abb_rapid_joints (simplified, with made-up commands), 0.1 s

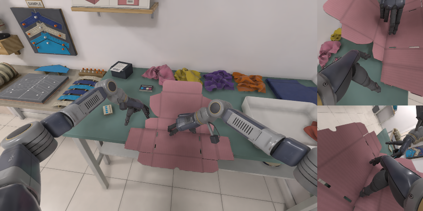R joints 25 69 -87 60 101 -52 -81, 596 -35 826, 33 4 -94, -15 99 -2, 96, tips 15 -10 124, 24 103 125, 7 104 126, -10 40 66, -21 39 60. L joints 33 70 -78 48 93 -62 -43, 636 194 839, -10 0 -99, -63 77 6, 96, tips 15 12 123, 24 -103 125, 6 -107 126, -10 -41 66, -21 -39 60. Torso joints 552. Base. Head 8 42. Camera 119 12 1420, 73 10 -67, 14 -99 0
T_ROB_R: MoveAbsJ [24.6,69.2,-87.2,60.2,100.6,-52.4,-81.4], v10, fine, tool0;
T_ROB_R: g_MoveTo 96.0;
T_ROB_R: Set_thumb [14.9,-9.7,123.8];
T_ROB_R: Set_index [24.1,102.7,125.3];
T_ROB_R: Set_middle [6.6,104.0,125.6];
T_ROB_R: Set_ring [-9.6,40.2,66.2];
T_ROB_R: Set_little [-21.4,39.0,59.9];
T_ROB_L: MoveAbsJ [33.0,70.5,-77.5,47.8,93.0,-62.5,-42.9], v10, fine, tool0;
T_ROB_L: g_MoveTo 96.0;
T_ROB_L: Set_thumb [15.2,12.2,123.0];
T_ROB_L: Set_index [23.8,-103.4,125.1];
T_ROB_L: Set_middle [6.1,-106.5,125.8];
T_ROB_L: Set_ring [-9.7,-40.5,66.4];
T_ROB_L: Set_little [-21.2,-39.1,59.8];
Set_torso [551.7];
Set_base [0.0,0.0,0.0];
Set_head [8.0,41.9];

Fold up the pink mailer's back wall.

T_ROB_R: MoveAbsJ [21.1,69.8,-87.2,59.3,105.5,-56.7,-87.2], v300, fine, tool0;
T_ROB_R: Set_thumb [15.0,-12.6,123.3];
T_ROB_R: Set_index [24.0,105.0,124.5];
T_ROB_R: Set_middle [6.5,107.2,125.4];
T_ROB_R: Set_ring [-10.5,39.8,65.8];
T_ROB_R: Set_little [-21.2,39.1,59.4];
T_ROB_L: MoveAbsJ [32.9,70.5,-77.5,47.7,93.1,-62.5,-42.9], v10, fine, tool0;
T_ROB_L: Set_thumb [15.2,12.3,123.0];
T_ROB_L: Set_index [24.4,-106.2,124.4];
T_ROB_L: Set_middle [6.1,-106.7,125.8];
T_ROB_L: Set_ring [-9.7,-40.2,65.7];
T_ROB_L: Set_little [-21.1,-39.1,59.2];
Set_base [-0.1,-0.1,0.0];
